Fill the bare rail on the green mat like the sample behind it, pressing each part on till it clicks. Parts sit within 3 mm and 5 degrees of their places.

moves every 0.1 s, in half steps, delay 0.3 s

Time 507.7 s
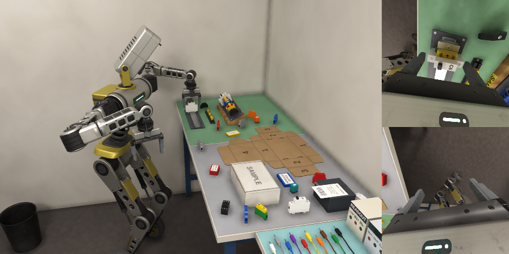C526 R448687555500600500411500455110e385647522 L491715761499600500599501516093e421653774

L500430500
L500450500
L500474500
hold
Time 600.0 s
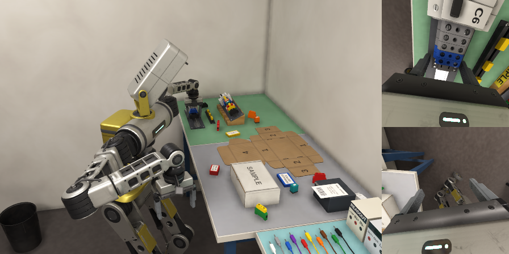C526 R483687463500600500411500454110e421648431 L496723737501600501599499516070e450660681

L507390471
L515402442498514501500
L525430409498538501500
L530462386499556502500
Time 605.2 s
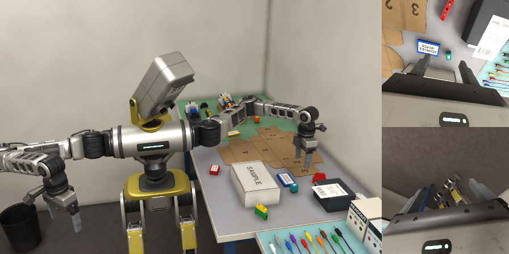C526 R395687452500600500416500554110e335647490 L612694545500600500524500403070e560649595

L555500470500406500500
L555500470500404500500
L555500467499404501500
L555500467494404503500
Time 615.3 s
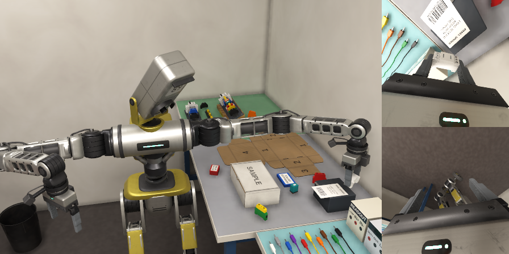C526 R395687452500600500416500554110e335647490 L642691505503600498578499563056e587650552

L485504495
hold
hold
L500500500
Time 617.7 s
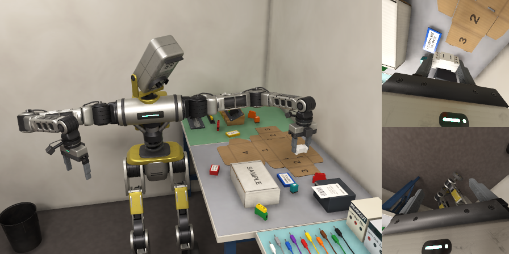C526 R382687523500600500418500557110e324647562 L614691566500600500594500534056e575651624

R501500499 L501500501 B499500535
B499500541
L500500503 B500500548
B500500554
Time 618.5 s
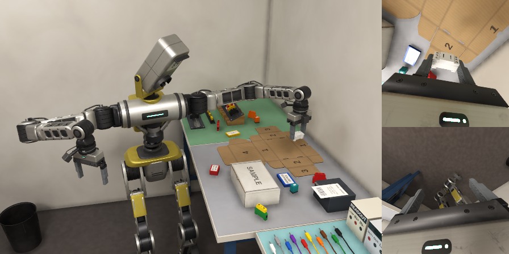C526 R404687510500600500407500536110e340646532 L620691606500600500583500555056e567651657

L501500502 B500500575
B500500578
B500500580
B500500581
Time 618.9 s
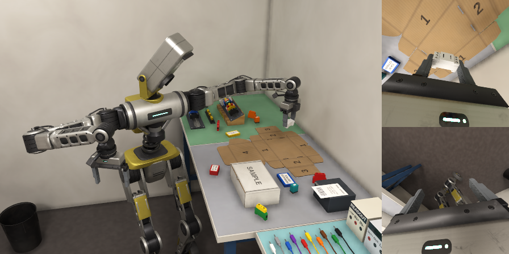C526 R424687504500600500402500518110e354646516 L618691638500600500572500570056e558651675

B500500582
B500500582
B500500581
B500500579
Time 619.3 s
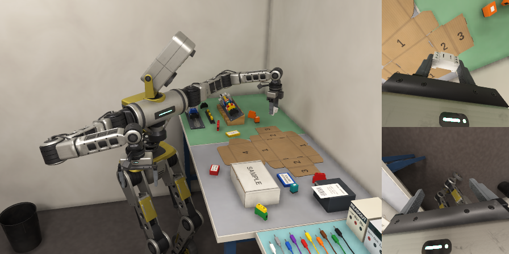C526 R454687502500600500400500490110e387646492 L603691685500600500550500587056e532651707

B500500577
B500500575
B500500572
B500500568
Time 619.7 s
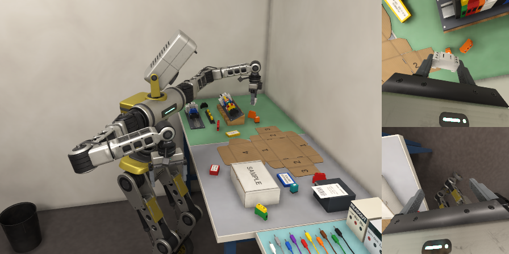C526 R477687506500600500405500469110e410646483 L583691717500600500530500596056e512651721

B500500564
B500500559
L501498498 B500500553
R498500499 B500500547
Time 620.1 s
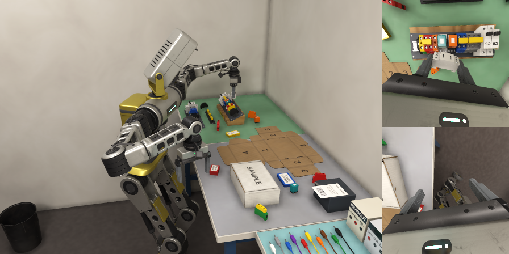C526 R502687517500600500416500446110e446646478 L552691748500600500505500600056e479651735

B500500541
B500500535
B500500528
L501500498 B500500521
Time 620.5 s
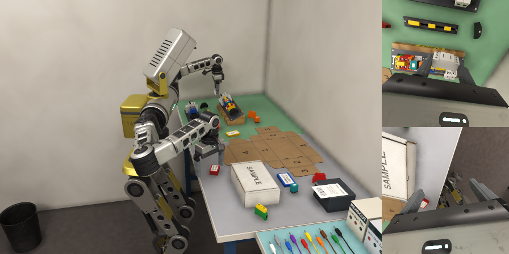C526 R516687527500600500425500433110e465646479 L529691763500600500489500599056e460651738

B500500514
R498500499 L503500500
L503500500
hold
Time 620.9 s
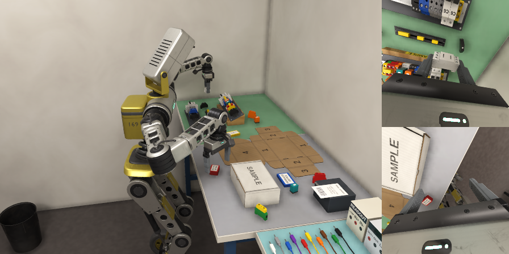C526 R522687532500600500431500428110e473646481 L517691768500600500482500598056e453651739

hold
hold
L500500476
L501500451
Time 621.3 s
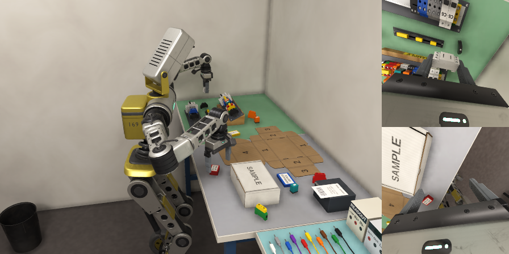C526 R522687533500600500431500427110e474647481 L516691769500600500481500598056e452651739

L499500440
L501502434
L501504427497498500500
L501504421
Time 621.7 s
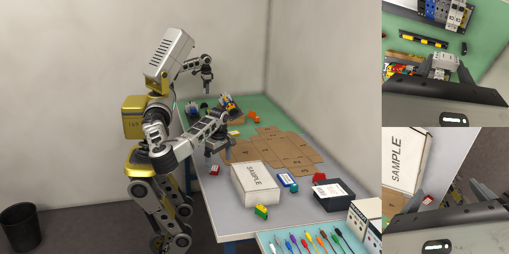C526 R522687533500600500431500427110e474647481 L516691762500600501481499598056e450650739

L501504417
L502504412500500500500
L502506410500498500500e503504502
L501506407e513506502
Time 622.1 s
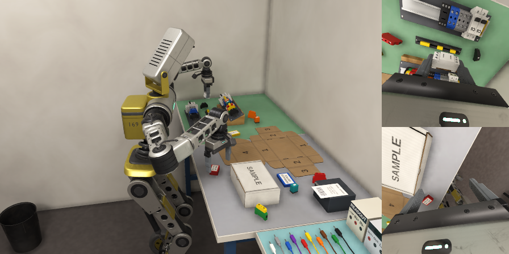C526 R522687533500600500431500427110e474647481 L517692743500600500480500598056e446650738

L502508402e521504505
L501508400499498502500
L500508398497498510500
L497510396494500522500
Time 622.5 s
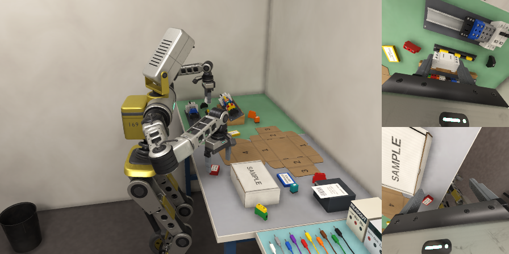C526 R522687533500600500431500427110e474647481 L518694722500600500479500598056e449651739

L495512395493498527500
L495510395493498530500
L495510395492498531500
L495510395492498531500
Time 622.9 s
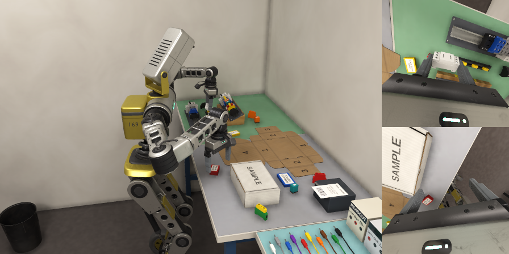C526 R522687533500600500431500427110e474647481 L518696702489599498478500598056e460650739

L494512396494498532500e604506462
L495512398494498532500e596506456
L496510400492498531500e590510447
L495512402492500531500
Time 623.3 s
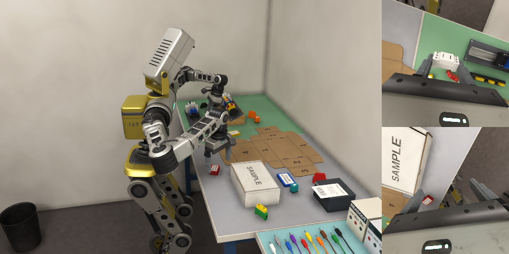C526 R522687533500600500431500427110e474647481 L517699675463592492477499597056e489652733

L495512405491498533500
L494512409491498533500
L495514415491498533500
L495514419491498533500
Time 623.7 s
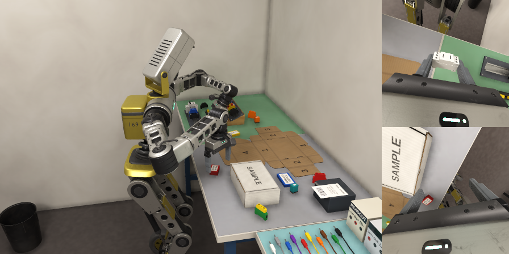C526 R522687533500600500431500427110e474647481 L517701653441579486476499597056e509656721

L495514425492498534500
L495514429492500534500
L496514438491500533500
L496518448492498531500
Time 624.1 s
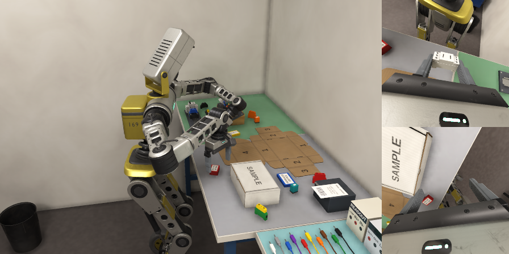C526 R522687533500600500431500427110e474647481 L516704637425563481475500597056e518662710

L498538469496498519500
L500558490498500506500e500526480
L500560500
L499552502
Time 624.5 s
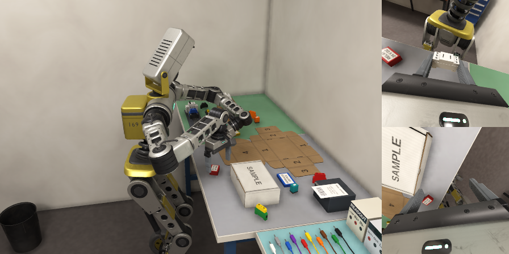C526 R522687533500600500431500427110e474647481 L516708624412542477475500597056e524672697

L499540502
L500530500
L500522500
L500516500
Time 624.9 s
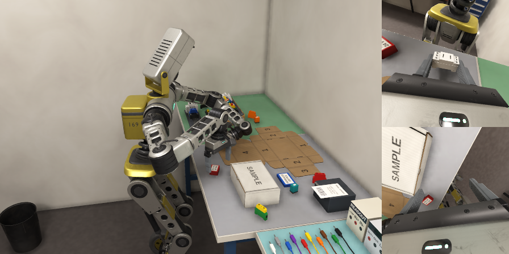C526 R522687533500600500431500427110e474647481 L516721624412541477475500597056e523678693

hold
L500506500
hold
hold
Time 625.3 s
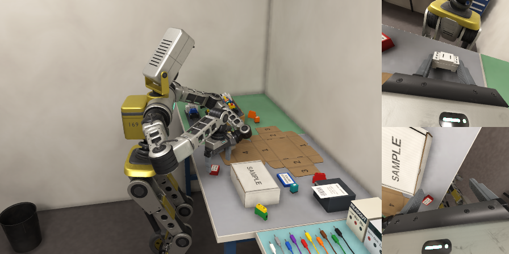C526 R522687533500600500431500427110e474647481 L516724624411540477475500597056e523680691

L500504500500500497520
L500500500
L498486499
L498474499501500496500
L498470499506500475500
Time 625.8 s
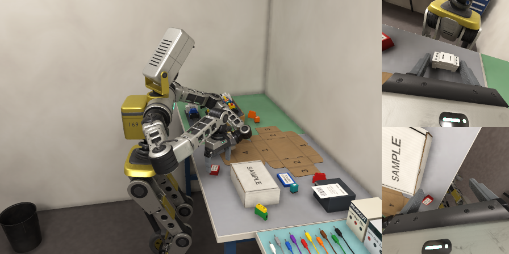C526 R522687533500600500431500427110e474647481 L515724624411540477475500597076e523680692

L500468500511500451500
L502464501515500439500e506426536
L504462501516498435500e506418529
L506460502516500435500
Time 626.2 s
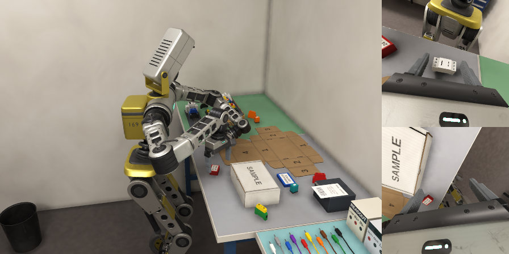C526 R522687533500600500431500427110e474647481 L515718624421558480475500597076e524673697

L506460502514500436500
L508466503515500439500
L508476503514500443500
L507488500511500451500
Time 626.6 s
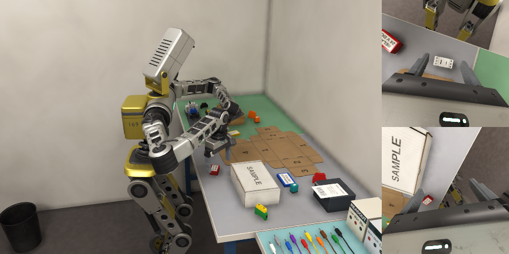C526 R522687533500600500431500427110e474647481 L516709624459591489475500597076e525656701

L506496499509500460500
L503500502506500475500
hold
hold
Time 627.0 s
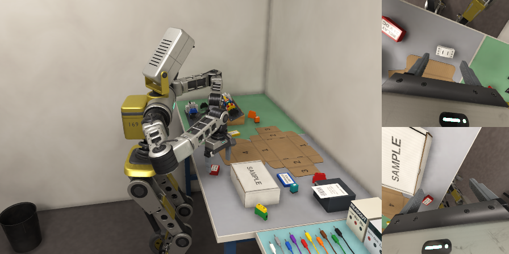C526 R522687533500600500431500427110e474646481 L518706624496600499475500597076e527646697

hold
L496528499500500503503
L494554498
L496568499500502500500
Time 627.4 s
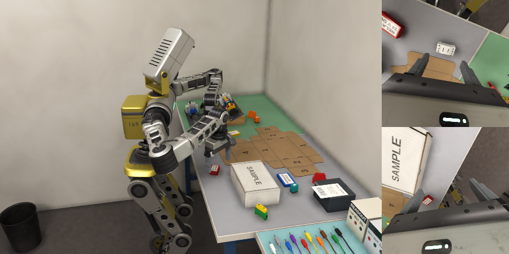C526 R522687533500600500431500427110e474646481 L518706625501600500475500597076e527645696

L496570499
L497560500e501528491
L499546502
L500524500
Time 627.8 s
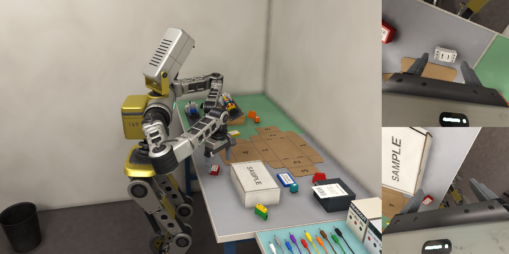C526 R522687533500600500431500427110e474646481 L517718624500600500475500597079e528651695

L500508500
hold
L500500500500500500460
L500498500500500500460
